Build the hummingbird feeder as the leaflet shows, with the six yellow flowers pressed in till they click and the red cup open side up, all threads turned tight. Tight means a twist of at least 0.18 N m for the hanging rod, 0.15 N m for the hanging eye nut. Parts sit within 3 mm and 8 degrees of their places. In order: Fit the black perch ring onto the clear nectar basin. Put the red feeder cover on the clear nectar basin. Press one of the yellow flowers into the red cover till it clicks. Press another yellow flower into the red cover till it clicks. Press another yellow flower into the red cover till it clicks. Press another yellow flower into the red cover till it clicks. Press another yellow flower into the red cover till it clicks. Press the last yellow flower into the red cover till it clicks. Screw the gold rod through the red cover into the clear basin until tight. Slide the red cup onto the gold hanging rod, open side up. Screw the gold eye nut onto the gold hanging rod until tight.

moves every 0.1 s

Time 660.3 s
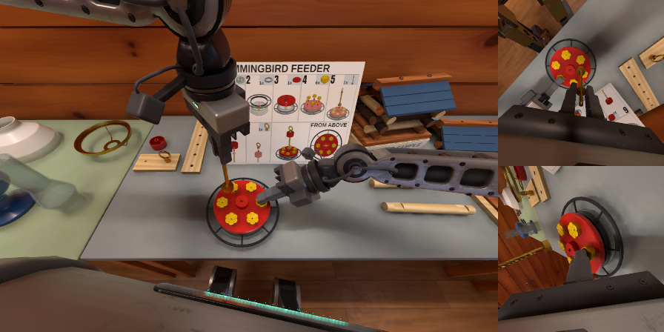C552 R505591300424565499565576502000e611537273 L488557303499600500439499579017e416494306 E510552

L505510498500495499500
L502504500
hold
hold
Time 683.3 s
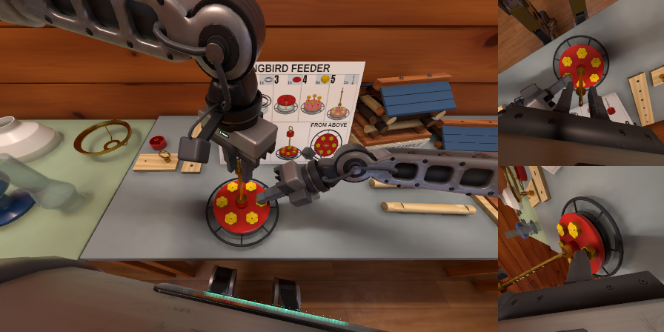C552 R505591300424565499565576502000e611537273 L495563299500600500424500564028e425496310 E510552

L500500501500445500500e502486494
L500500501500445500500
L500500501500445500500
L500500501500445500500
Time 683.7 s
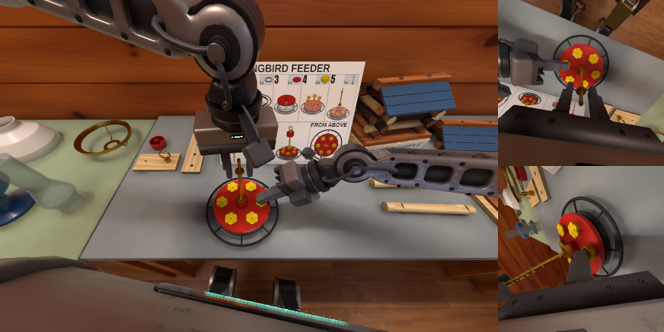C552 R505591300424565499565576502000e611537273 L495563299500600500402500479028e425490308 E510552

L500500501500445500500e504484491
L500500500500445500500
L500500500500459500500
L500500501499481500500
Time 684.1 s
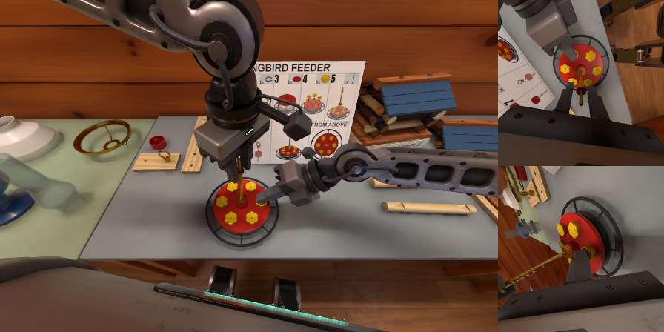C552 R505591300424565499565576502000e611536273 L495563299500600500438500422028e427484304 E510552

L500501501500495500500
hold
hold
L500500501500501500472
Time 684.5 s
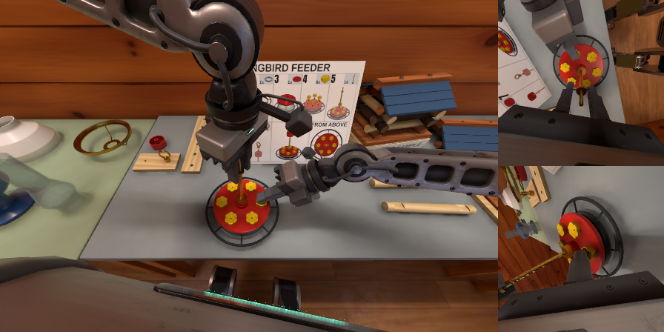C552 R505591300424565499565576502000e611536273 L495563299500600500446500416028e427484304 E510552

hold
hold
hold
hold
L500500501500514500500
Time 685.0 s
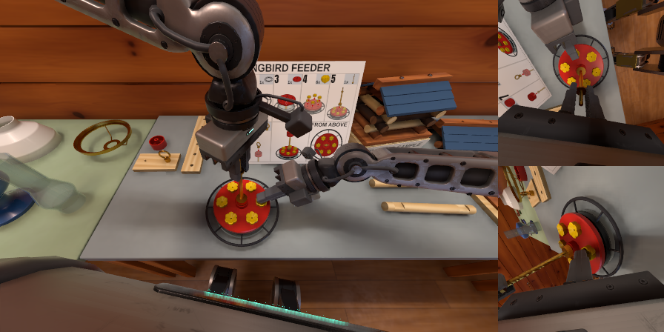C552 R505591300424565499565576502000e611536273 L495563299500600500445500416017e427484304 E510552

L500500501500536500500
L500500501499550500500
L500500501499554500500
L500500501500555500500
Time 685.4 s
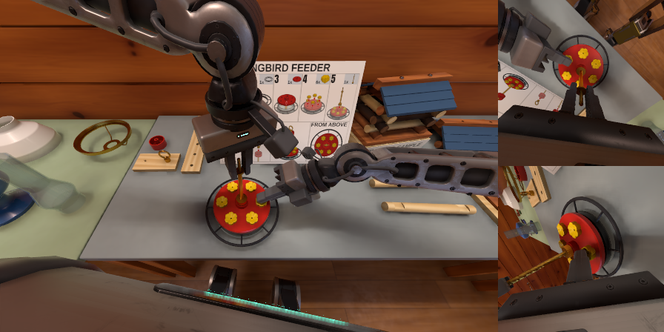C552 R505591300424565499565576502000e611536273 L495563299500600500406500466017e425489307 E510552

L500500501500555500500e499511505
L500500501500555500500
L500500501500556500500
L500500501500556500500
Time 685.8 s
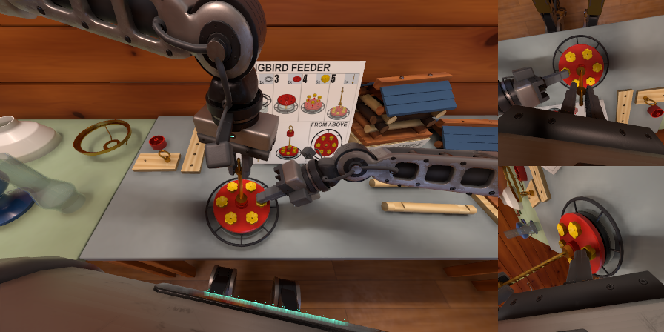C552 R505591300424565499565576502000e611536273 L495563299500600500411500545017e425495310 E510552

L500500501500555500500e499510504
L500500501500555500500
L500500501500555500500
L499500501500555500500
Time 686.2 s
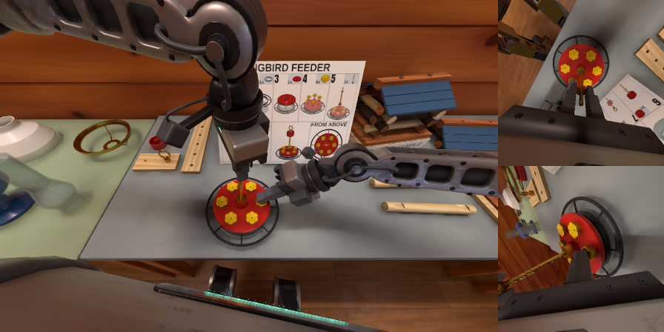C552 R505591300424565499565576502000e611536273 L495563299500600500471500596017e424499312 E510552

L499500501500556500500e499509503
L499500501499556500500
L499500501499555500500
L500501502500555500500e500508502
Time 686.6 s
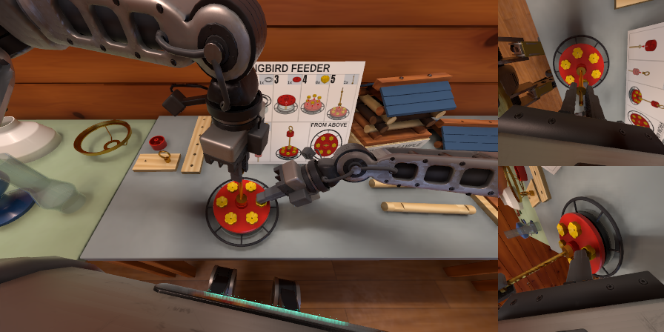C552 R505591300424565499565576502000e611537273 L495563299500600500550500587017e424504313 E510552

L500501502500555500500
L500501502500555500500
L500501502500555500500
L500501502500556500500e500507502
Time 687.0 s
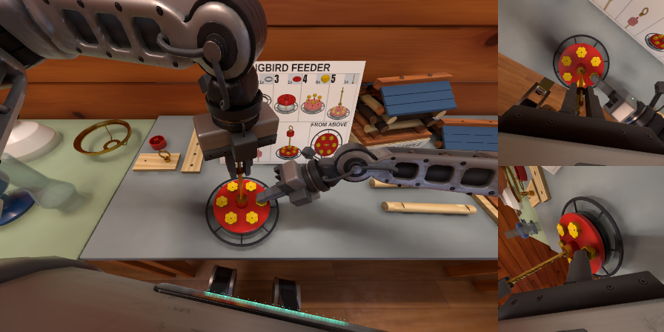C552 R505591300424565499565576502000e611536273 L495563299500600500597500523017e424508314 E510552

L500501502500556500500
L500501502500555500500
L500501502500555500500
L500501502500555500500
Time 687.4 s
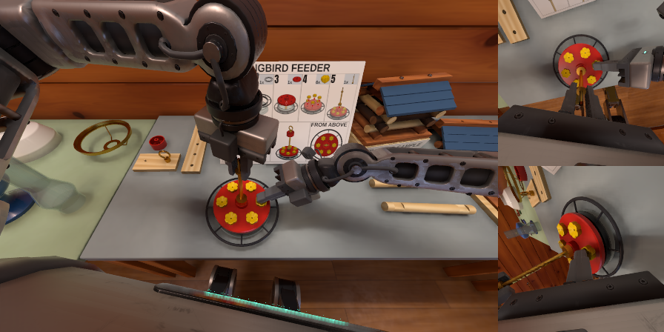C552 R505591300424565499565576502000e611536273 L495563299500600500584500445017e424512315 E510552

L500501502500555500500e501505501
L501501502500556500500
L501501502500556500500
L501501502500541500500
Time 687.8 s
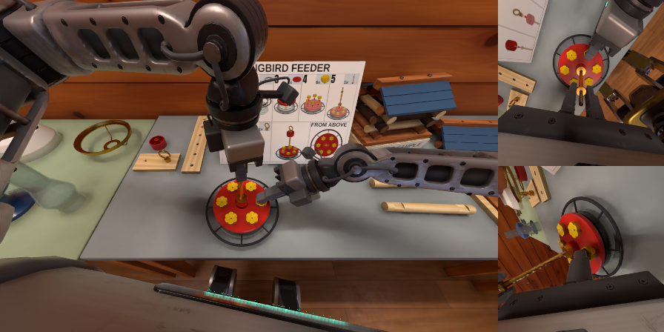C552 R505591300424565499565576502000e611536273 L495563299499600500517500402017e425515316 E510552

L501501501500519499500
hold
hold
L501501501500500500511
